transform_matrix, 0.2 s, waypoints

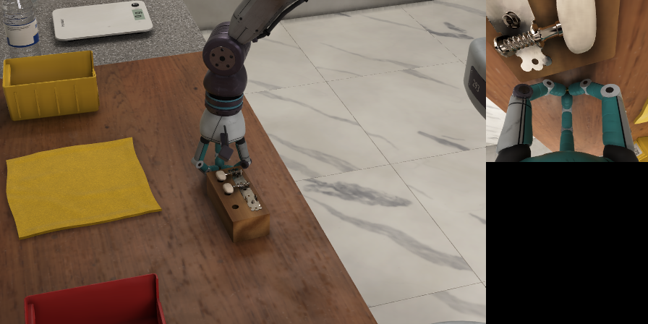R 477 -216 -1, 6 -3 -100, 74 -67 7, 5, tips 0 -9 110, 8 5 110, -8 5 110. Camera 735 823 762, -23 -79 -57, -96 28 -1
matrix: 0.669 0.741 0.064 0.477 0.743 -0.668 -0.034 -0.216 0.018 0.070 -0.997 -0.001; gripper: 0.005; thumb: 0.000 -0.009 0.110; index: 0.008 0.005 0.110; middle: -0.008 0.005 0.110

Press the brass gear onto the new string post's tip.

matrix: 0.669 0.741 0.062 0.477 0.743 -0.668 -0.036 -0.216 0.015 0.071 -0.997 0.005; gripper: 0.000; thumb: 0.000 -0.007 0.109; index: 0.004 0.002 0.108; middle: -0.004 0.003 0.107
